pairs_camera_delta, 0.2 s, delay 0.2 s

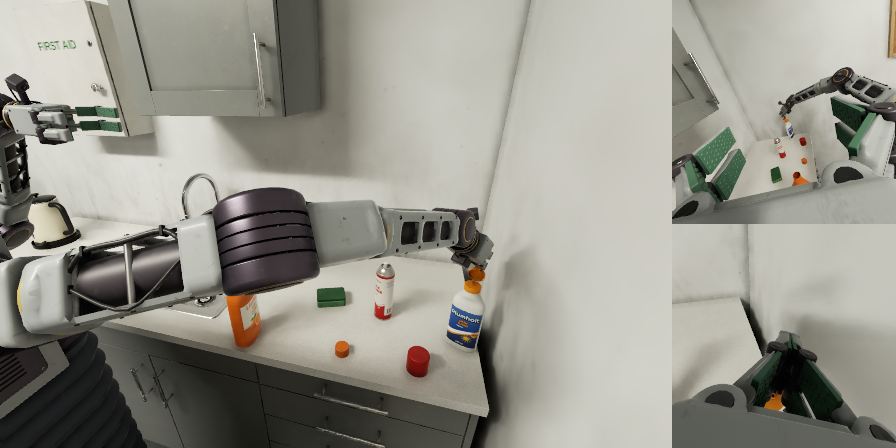R 371 87 753, 62 35 70, 62 32 -72, 0. L -494 -207 614, 99 10 -9, -12 42 -90, 112. Camera 1576, -1 -91 -42

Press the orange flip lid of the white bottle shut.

R: position x=-15 y=+12 z=-15 rotation rx=-0.1 ry=-0.1 rz=+0.1 | L: position x=+0 y=+0 z=+0 rotation rx=+0.1 ry=+0.0 rz=-0.1
